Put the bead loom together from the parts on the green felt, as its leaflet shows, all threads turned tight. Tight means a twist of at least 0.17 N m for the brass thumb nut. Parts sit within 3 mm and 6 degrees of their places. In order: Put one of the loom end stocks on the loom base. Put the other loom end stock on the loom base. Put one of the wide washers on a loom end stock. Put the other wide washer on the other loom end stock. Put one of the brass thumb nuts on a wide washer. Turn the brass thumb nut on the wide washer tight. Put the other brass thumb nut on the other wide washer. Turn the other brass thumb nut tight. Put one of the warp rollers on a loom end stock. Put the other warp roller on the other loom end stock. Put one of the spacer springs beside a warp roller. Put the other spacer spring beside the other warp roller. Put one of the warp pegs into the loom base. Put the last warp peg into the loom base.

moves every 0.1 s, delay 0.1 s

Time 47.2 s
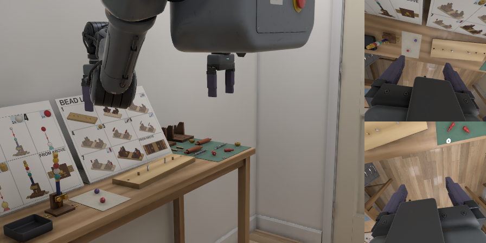C512 R531550606500600500561500579094e599453602 L439553569500600500561500579094e462526488

hold
L497499499500499500500
L487497496501497502500
L470497489503495504500
L452498478505495505500
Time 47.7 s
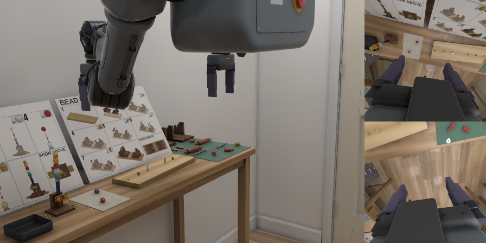C512 R531550606500600500561500579094e599453602 L435552568498600501558500581094e461526487

L435498465506495506500e481516470
L423495453507493509500e479518463
L417490443507492512500e476517456
L417483434506493515500e475514453
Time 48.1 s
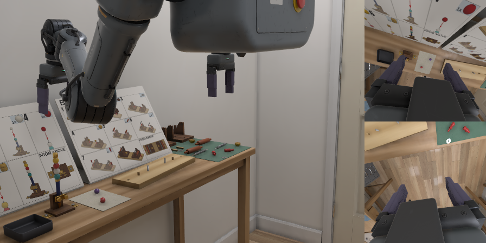C512 R531550606500600500561500579094e599453602 L405550551486598510550498586094e452532475

L423476430504493517500e477511452
L433472430503494518500e480507454
L446470438502495517500e484504459
L461473450500496514500e488501468
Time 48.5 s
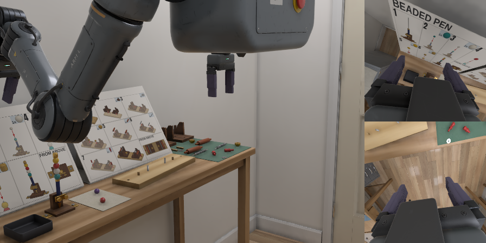C512 R531550606500600500561500579094e599453602 L373539520461591514542504591094e442537454

L476480466500497509500e492500478
L489490483500498505500
hold
L500500500
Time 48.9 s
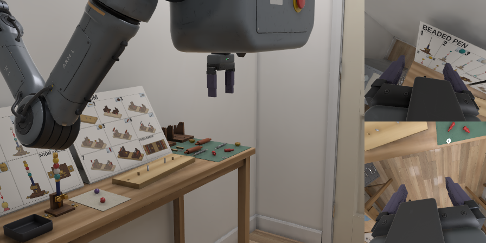C512 R531550606500600500561500579094e599453602 L364532508449585513538508592094e438538444

hold
hold
B501498500
B505491500
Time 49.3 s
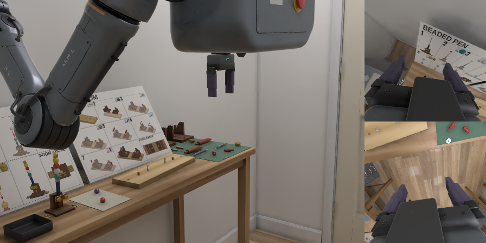C512 R531550606500600500561500579094e599453602 L364532508449585513537509592094e438537444

B512480500
B518469500
B523461500
B527454499
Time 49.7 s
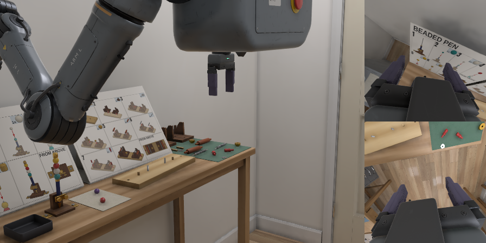C512 R533550618500600500561500579094e600453611 L365532520449585513537509592094e439538453

B530449499
B532446500
B532446500
B530448500
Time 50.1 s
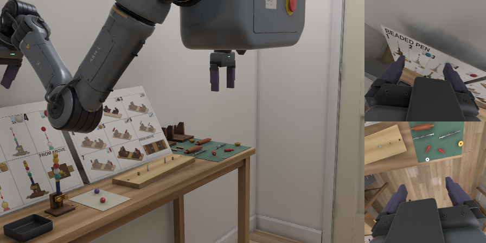C512 R536550648500600500561500579094e604453643 L369532550449585513538509592094e443538485

B527453500
B524459500
B519467499
B513477499
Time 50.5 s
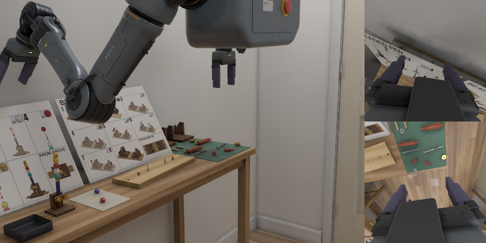C512 R539550667500600500561500579094e606453661 L372532570449585513537509592094e445537503

B507489500
hold
hold
hold
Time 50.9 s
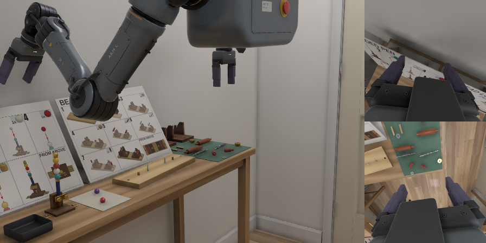C512 R540550672500600500561500579094e607453668 L372532574449585513537509592094e446537510

hold
hold
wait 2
R500500501
R500501503500501501500
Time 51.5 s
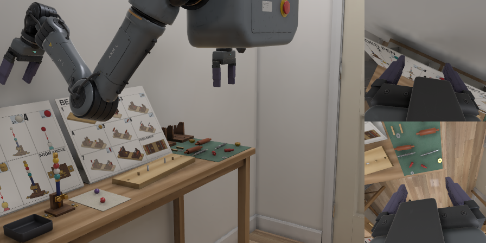C512 R540550672500600500561500579094e607453668 L372532574449585513538509592094e446537510

R500502506500503502500
R500504508500504502500e504506499
R500505511500504503500e505506498
R500506514500505504500e508510497
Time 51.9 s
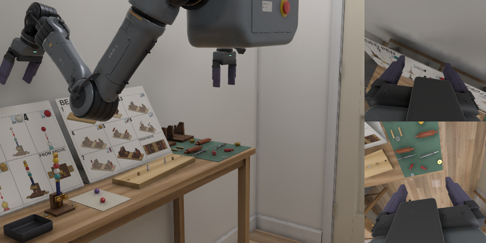C512 R540551675497600500564502577094e610456667 L372532575449585513538509592094e446537510

R500509515500507504500e510515497
R499511516499507505500e508518497
R497513516499507505500e510523497
R496516516499507505500e508524498
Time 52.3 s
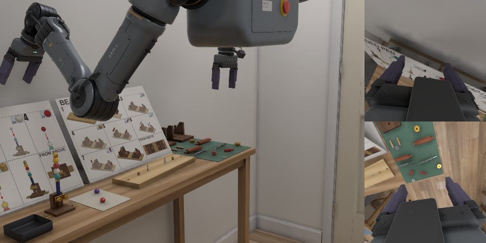C512 R539555682490600499571507570094e614464666 L372532575449585513538509592094e446537510

R494519515499507506500e504526499
R491521515499507506500e502528498 Le501498499
R488524513498506505500e497531500
R483525512498505505500e494529501
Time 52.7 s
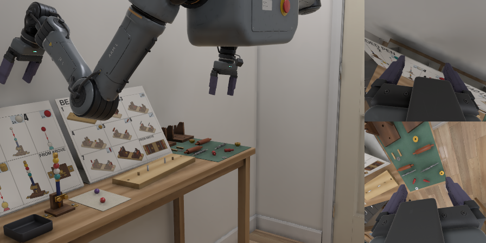C512 R537564689482598499577515561094e614477665 L372532575449585513538509592094e446537510

R480526510499504505500e489529502
R476527507499502504500e485528503
R472527505499500504500e479527505
R468525505500499503500e476525505
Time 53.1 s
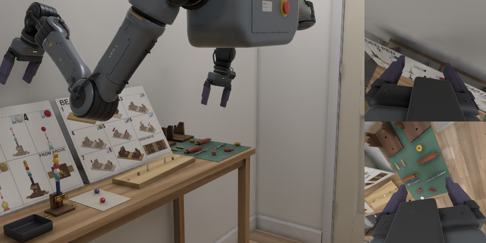C512 R529574692476597497579521558094e610487666 L372532575449585513538509592094e446537510

R465522504501498502500e471522506
R462519503502497502500e468517507
R462517504503496501500e466512508
R463513505504495500500e465510507
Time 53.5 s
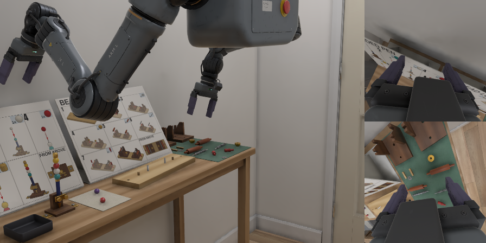C512 R513584694472596497576524560094e597496669 L372532575449585513538509592094e446537510

R463508506505495499500e464507506
R464505507506494499500e464502506
R465502509507494499500e466498506
R468498511507494499500e467496505
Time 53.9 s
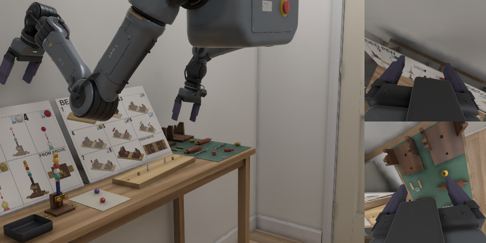C512 R497589697473596501571519568094e581499672 L372532574449585513538509592094e446537510

R471495512507494498500e470492504
R475494512507495498500e473492503
R478493512507496499500e477492502
R482492511507497499500e482493501
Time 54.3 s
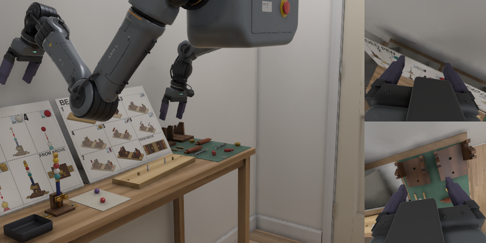C512 R483587703475596510564508576094e565496674 L372532575449585513538509592094e446537510

R484492510506497499500e483493501
R488493508505498499500e487494501
R492495506503499499500e491495500
R497498503502499499500
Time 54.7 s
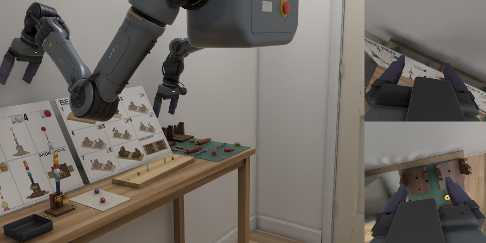C512 R477584706476596517562502579094e560493674 L372532574449585513538509592094e446538510

R498499501
R500500500
hold
hold
R503510497500500500460
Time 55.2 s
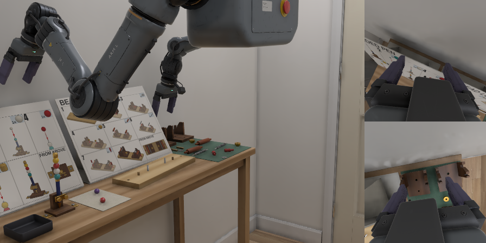C512 R476583707477596518561500579094e559493674 L372532575449585513538509592094e446537510

R506520495500500500460
R507522495500500500460
R505519497
R502511499
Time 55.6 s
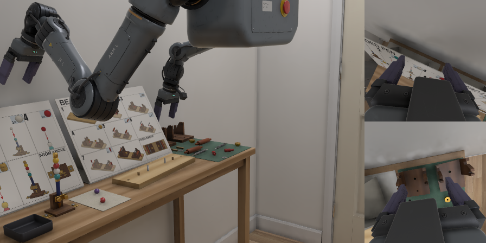C512 R478590706477596518561500579094e560496673 L372532574449585513538509592094e446537510

R501504499500500500460
R500500500500500500469
hold
hold
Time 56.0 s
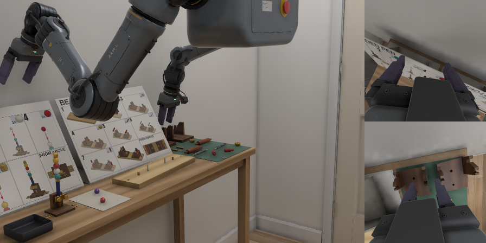C512 R478593705477596518561500579038e560497673 L372532575449585513538509592094e446537510

R500499500
hold
hold
hold
